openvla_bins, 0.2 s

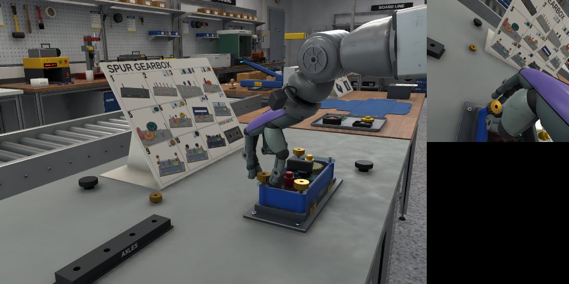R 89 56 622, 4 97 25, -60 -18 78, 30, tips 15 25 122, 24 70 123, 6 70 123, -9 31 75, -18 32 66. Base. Camera 1137, -2 -97 -25

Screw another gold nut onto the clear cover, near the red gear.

128 127 128 126 50 109 82 128 128 128 128 128 128 128 128 128 128 128 129 128 129 131 128 128 128
